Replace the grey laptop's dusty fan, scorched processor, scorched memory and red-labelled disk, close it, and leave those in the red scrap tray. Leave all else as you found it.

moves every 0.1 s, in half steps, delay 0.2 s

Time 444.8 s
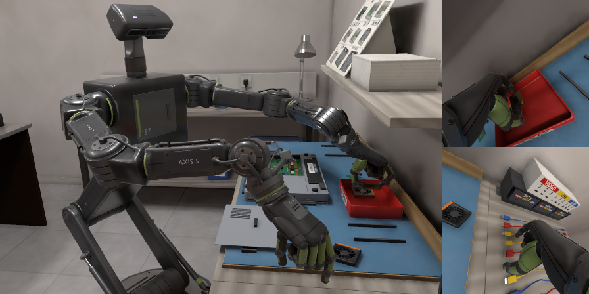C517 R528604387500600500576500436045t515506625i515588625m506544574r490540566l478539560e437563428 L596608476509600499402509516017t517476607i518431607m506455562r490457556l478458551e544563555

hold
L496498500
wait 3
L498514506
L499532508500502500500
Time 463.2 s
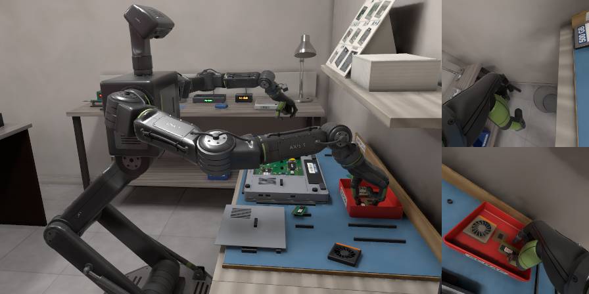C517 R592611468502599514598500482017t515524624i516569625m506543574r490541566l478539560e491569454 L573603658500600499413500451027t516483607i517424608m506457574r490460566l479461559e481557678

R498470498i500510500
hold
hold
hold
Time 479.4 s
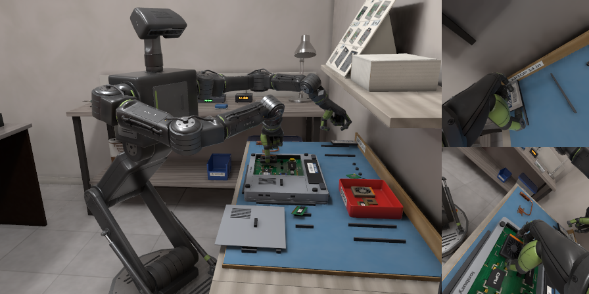C517 R537610550501600497516503599034t515514624i515581625m506545563r490543556l478542551e470571493 L611602601500600499400500501027t516483607i517424608m506457574r490460566l479461559e542558665

hold
hold
hold
hold
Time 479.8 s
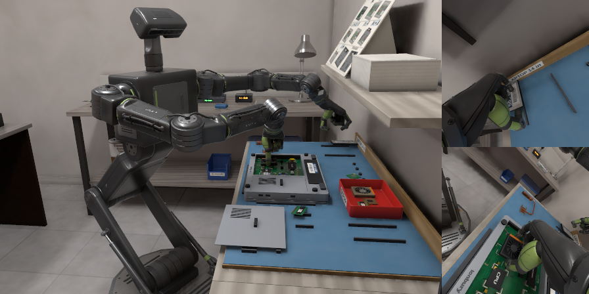C517 R537612550500600496514504599034t515514624i515581625m506545563r490543556l478542551e471568494 L611602601500600499400500501027t516483607i517424608m506457574r490460566l479461559e542557664

Re502490500
R494502502
R492502505e502486498
R492502505e504486500
R494500504e502490500
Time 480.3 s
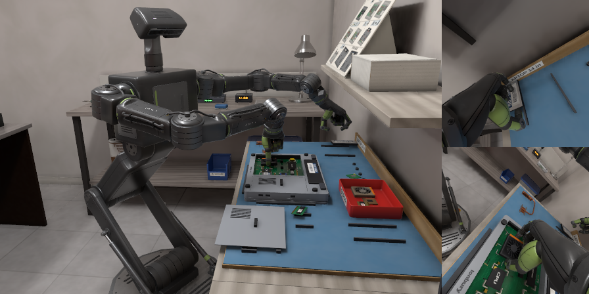C517 R537612551500600496514504599034t515514624i515581625m506545563r490543556l478542551e471566493 L611602600500600499400500501027t516483607i517424608m506457574r490460566l479461559e542558664

hold
hold
Rt501517498i502484498
Rt500506500i500494500
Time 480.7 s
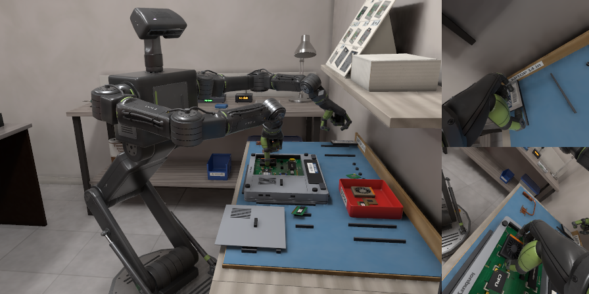C517 R537612551500600496515504599035t515513624i515580625m506545563r490543556l478542551e471565492 L611602600500600499400500501027t516483607i517424608m506457574r490460566l479461559e542558664

Rt500499500i500501500
Rt500497500i500503500
Rt500496500i500505500
R496500500
hold
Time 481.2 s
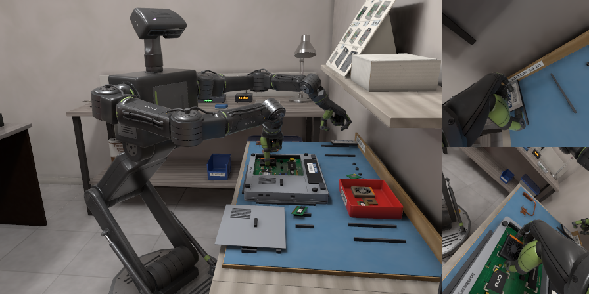C517 R537613552500600496514503599039t515509624i514582625m506545563r490543556l478542551e471565492 L611602601500600499400500501027t516483607i517424608m506457574r490460566l479461559e542558665

Ri500503500
hold
R500492498500502500500i500503500
R502484496
R504478494502504500500i501500500m500499503r500498502l500499502
R504480496504504500500m500500506r500499504l500499503e500482498
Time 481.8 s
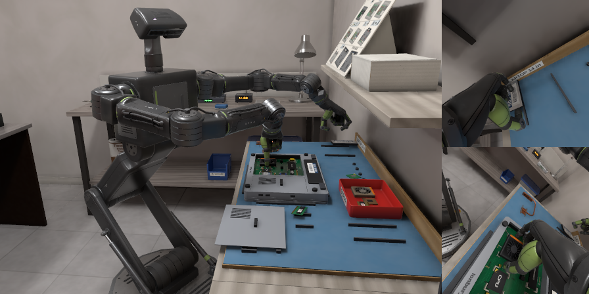C517 R537612552500600497515503599043t515507625i514586625m506545563r490543556l478542551e471565492 L611602601500600499400500501027t516483607i517424608m506457574r490460566l479461559e542558664

R500486496t500501500m500500506r500497505l501498506
Rm500500506r500499506l501500504
Rm500500505r500500504l501500502
Rt500505500i500493500m500500505r500500505l501499504
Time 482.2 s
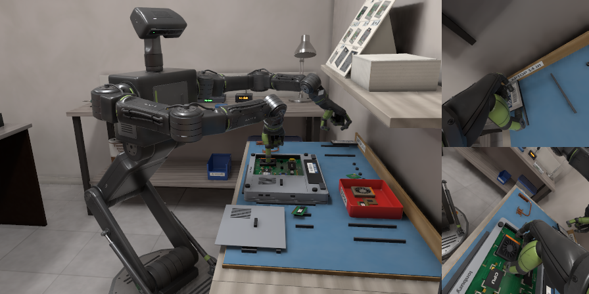C517 R537609551500600498517502599043t515508625i515586625m506544569r490540560l478540555e471562491 L611602600500600499400500501027t516483607i517424608m506457574r490460566l479461559e542557664

Rt500511500i500487500m500500503
Ri500487500
Rt500510500i500489500
Rt500509500i500496500
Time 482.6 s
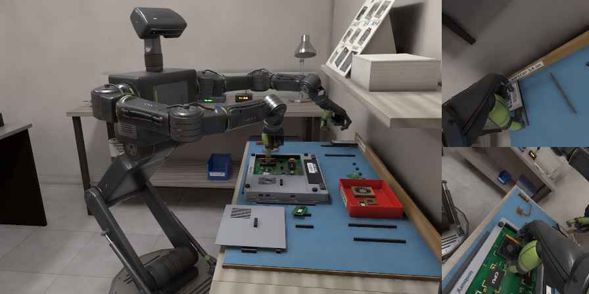C517 R537609551500600498517502599031t515515625i515577625m506544574r490540566l479539559e471562491 L611602601500600499400500501027t516483607i517424608m506457574r490460566l479461559e542557665

Rt500502500i500496500
Rt500503500
R498498500t500502499i500496499
Rt501510498i501490498m500500498r500501498l500501498
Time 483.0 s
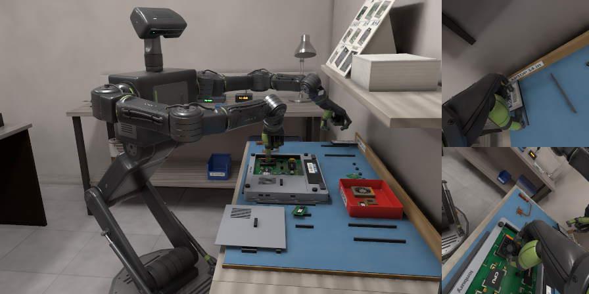C517 R537609551500600498517502599019t515523625i515570625m506544574r490540566l479539560e471562491 L611602601500600499400500501027t516483607i517424608m506457574r490460566l479461559e542557665

Rt500504499i500497499m500500499r500501500l500501500
Rt500509498i501492498m500500498r500500498l500500498
R498506500t499496501i499506501m500500501r500500501l500499501
R498512500i499506502
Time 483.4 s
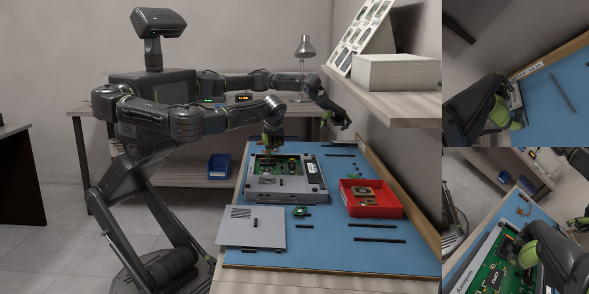C517 R538609551500600498517502599010t516529623i516563624m506544573r490541565l479540559e471562492 L611602601500600499400500501027t516483607i517424608m506457574r490460566l479461559e542557665

R498516498
R496520498
R496526498t500497501i499506502
R498532498t500497501i499508502
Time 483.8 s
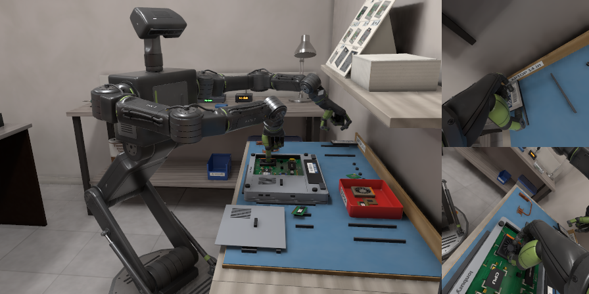C517 R538610551500600499517501599011t515528624i516563624m506544574r490540566l478539559e471563492 L611602601500600499400500501027t516483607i517424608m506457574r490460566l479461559e542557664

R496532498t500496501i499509502
Ri498511502
Ri498512502
Rt500496501i498513502
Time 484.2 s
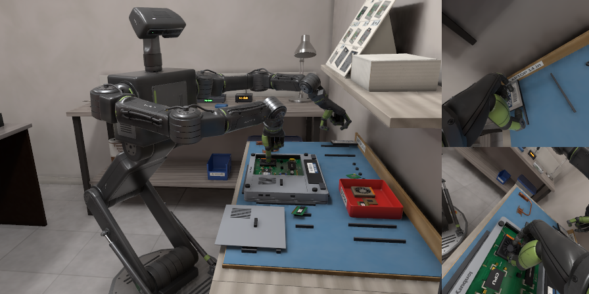C517 R538610551501600499517501599012t515527624i516562624m506544574r490541566l478539559e471563492 L611602601500600499400500501027t516483607i517424608m506457574r490460566l479461559e542557664

R496530496t500493501i498516502 L500498496500502500500t500499500i500501500
R496512498i498518502 L498500478500510500500t500497499i500503499
R496492496500500500500t500492502i498519503 L497500456500520500500t500499500i500501500
R489478491502502500500t500493501i498519502 L493500430500534500500
R478470480502506500500t500501500i499506501 L487500409500544500500
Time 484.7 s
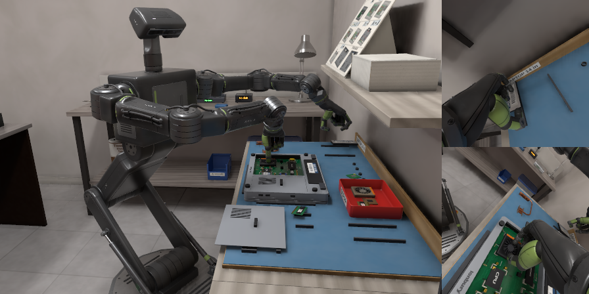C517 R538610551500600498517502599019t515523624i515568625m506544574r490541566l478539559e471563492 L611603598500600499400500506025t516481606i517426607m506457574r490460566l479461559e542558664

R459476457500512498500t500503499i501492499e464486449 L485500401500548498500
R443488436500516498500t500504499i501489499e440488428 L486498399500550498500
R432494423502520500500i501491499 L488500397500550500500
R428496419502520500500 L488502397500550500500
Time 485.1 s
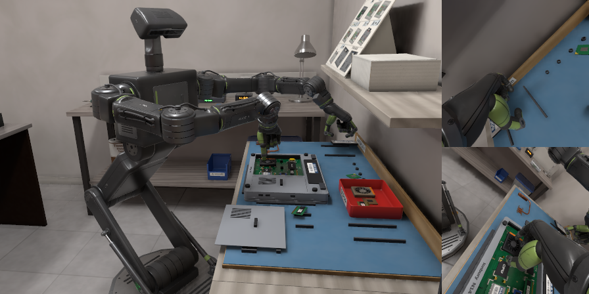C517 R532606544501600498523501597024t515522625i514577626m506544574r490541566l478539559e466561485 L609603578500600499408500538026t516481607i517425608m506457574r490460566l479461559e547560656

R428498419500520500500i500498500 L488502399500550500500
R428498419500522502500e407494443 L489502401498550500500
R430496417500522502500e402490449 L487502401498550498500
R428496417500522500500e397498458 L487502401500550498500
